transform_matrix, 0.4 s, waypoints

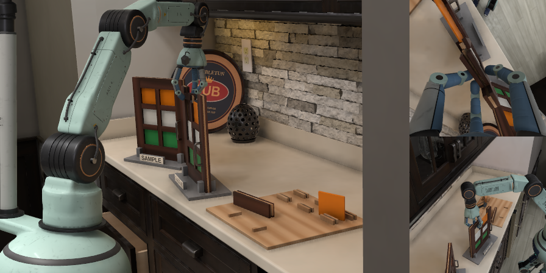R 526 92 277, -10 4 -99, 4 100 4, 21, tips 0 -17 142, 25 10 147, -12 1 141. Base. Camera -1045 -1320 615, 74 64 -22, 65 -76 -5
matrix: -0.994 0.036 -0.099 0.526 0.032 0.999 0.043 0.092 0.101 0.040 -0.994 0.277; gripper: 0.021; thumb: 0.000 -0.017 0.142; index: 0.025 0.010 0.147; middle: -0.012 0.001 0.141
base: 0.000 0.000 0.000

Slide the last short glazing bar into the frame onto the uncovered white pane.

matrix: -0.996 0.084 -0.031 0.514 0.084 0.996 0.015 0.076 0.032 0.012 -0.999 0.281; index: 0.024 0.010 0.147
base: 0.000 0.001 0.000
